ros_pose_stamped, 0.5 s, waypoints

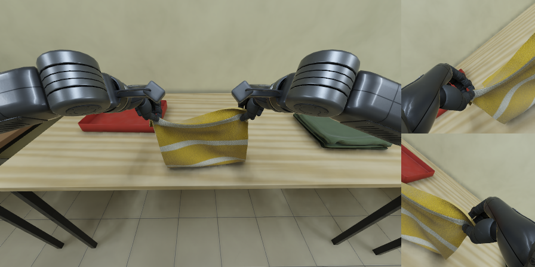R 537 -122 234, 30 9 -95, 94 12 31, 0, tips 18 48 122, 22 59 127, 3 53 124, -13 49 122, -27 51 109. L 536 128 233, 29 -9 -95, -95 12 -30, 0, tips 19 -47 121, 22 -60 126, 4 -53 123, -12 -50 122, -27 -53 110. Base. Head 0 29. Camera 173 0 468, 78 0 -63, 0 -100 0
right_pose: {position: {x: 0.5366, y: -0.1224, z: 0.2337}, orientation: {x: 0.651, y: 0.742, z: 0.134, w: 0.084}}
right_gripper: {position: 0.0000}
right_thumb: {thumb_x: 0.0176, thumb_y: 0.0477, thumb_z: 0.1216}
right_index: {index_x: 0.0215, index_y: 0.0593, index_z: 0.1266}
right_middle: {middle_x: 0.0025, middle_y: 0.0527, middle_z: 0.1241}
right_ring: {ring_x: -0.0126, ring_y: 0.0488, ring_z: 0.1216}
right_little: {little_x: -0.0271, little_y: 0.0508, little_z: 0.1093}
left_pose: {position: {x: 0.5360, y: 0.1277, z: 0.2327}, orientation: {x: -0.650, y: 0.744, z: -0.131, w: 0.081}}
left_gripper: {position: 0.0000}
left_thumb: {thumb_x: 0.0189, thumb_y: -0.0475, thumb_z: 0.1211}
left_index: {index_x: 0.0224, index_y: -0.0598, index_z: 0.1264}
left_middle: {middle_x: 0.0042, middle_y: -0.0527, middle_z: 0.1234}
left_ring: {ring_x: -0.0125, ring_y: -0.0499, ring_z: 0.1219}
left_little: {little_x: -0.0271, little_y: -0.0525, little_z: 0.1096}
base: {forward: 0.0000, left: 0.0000, turn_left: 0.000}
head: {pan: -0.001, tilt: 0.500}

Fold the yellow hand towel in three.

right_pose: {position: {x: 0.5025, y: -0.1227, z: 0.1990}, orientation: {x: 0.655, y: 0.748, z: 0.098, w: 0.052}}
right_thumb: {thumb_x: 0.0214, thumb_y: 0.0794, thumb_z: 0.1012}
right_index: {index_x: 0.0196, index_y: 0.0315, index_z: 0.1132}
right_middle: {middle_x: 0.0044, middle_y: 0.0433, middle_z: 0.1189}
right_ring: {ring_x: -0.0126, ring_y: 0.0497, ring_z: 0.1216}
right_little: {little_x: -0.0280, little_y: 0.0517, little_z: 0.1093}
left_pose: {position: {x: 0.5027, y: 0.1272, z: 0.1984}, orientation: {x: -0.656, y: 0.747, z: -0.096, w: 0.050}}
left_thumb: {thumb_x: 0.0207, thumb_y: -0.0791, thumb_z: 0.1003}
left_index: {index_x: 0.0197, index_y: -0.0325, index_z: 0.1140}
left_middle: {middle_x: 0.0043, middle_y: -0.0452, middle_z: 0.1192}
left_ring: {ring_x: -0.0125, ring_y: -0.0498, ring_z: 0.1220}
left_little: {little_x: -0.0271, little_y: -0.0534, little_z: 0.1096}
base: {forward: -0.0001, left: 0.0000, turn_left: 0.000}
head: {pan: -0.002, tilt: 0.498}
